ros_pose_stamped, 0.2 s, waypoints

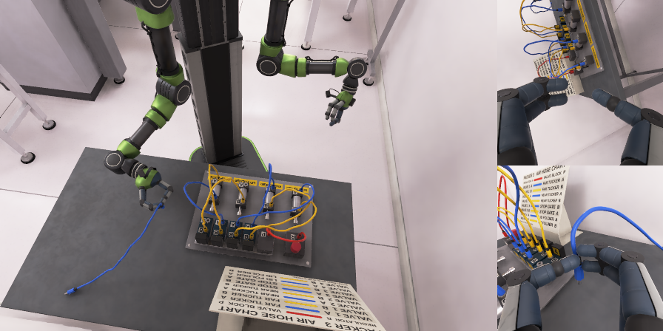R 465 -395 161, 98 12 -14, 12 -99 0, 0, tips 0 -9 126, 12 4 132, -12 9 129. L 374 329 182, 50 -78 -38, 0 44 -90, 31, tips 0 24 129, 12 -24 130, -12 -24 130. Base. Camera 914 -279 1073, -46 22 -86, 39 92 2
right_pose: {position: {x: 0.4651, y: -0.3949, z: 0.1612}, orientation: {x: -0.754, y: -0.046, z: -0.654, w: 0.041}}
right_gripper: {position: 0.0000}
right_thumb: {thumb_x: 0.0000, thumb_y: -0.0087, thumb_z: 0.1259}
right_index: {index_x: 0.0115, index_y: 0.0045, index_z: 0.1321}
right_middle: {middle_x: -0.0115, middle_y: 0.0087, middle_z: 0.1294}
left_pose: {position: {x: 0.3744, y: 0.3291, z: 0.1821}, orientation: {x: -0.135, y: 0.819, z: -0.513, w: 0.219}}
left_gripper: {position: 0.0307}
left_thumb: {thumb_x: 0.0000, thumb_y: 0.0243, thumb_z: 0.1294}
left_index: {index_x: 0.0115, index_y: -0.0236, index_z: 0.1302}
left_middle: {middle_x: -0.0115, middle_y: -0.0236, middle_z: 0.1302}
base: {forward: 0.0000, left: 0.0000, turn_left: 0.000}

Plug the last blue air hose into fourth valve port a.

right_pose: {position: {x: 0.4736, y: -0.3377, z: 0.1537}, orientation: {x: -0.723, y: -0.098, z: -0.677, w: 0.093}}
right_thumb: {thumb_x: 0.0000, thumb_y: 0.0022, thumb_z: 0.1190}
right_index: {index_x: 0.0115, index_y: -0.0080, index_z: 0.1225}
right_middle: {middle_x: -0.0115, middle_y: -0.0021, middle_z: 0.1235}
left_pose: {position: {x: 0.3744, y: 0.3293, z: 0.1821}, orientation: {x: -0.135, y: 0.819, z: -0.513, w: 0.218}}
left_gripper: {position: 0.0311}
left_thumb: {thumb_x: 0.0000, thumb_y: 0.0244, thumb_z: 0.1295}
left_index: {index_x: 0.0115, index_y: -0.0238, index_z: 0.1303}
left_middle: {middle_x: -0.0115, middle_y: -0.0238, middle_z: 0.1303}
base: {forward: -0.0001, left: -0.0001, turn_left: 0.000}
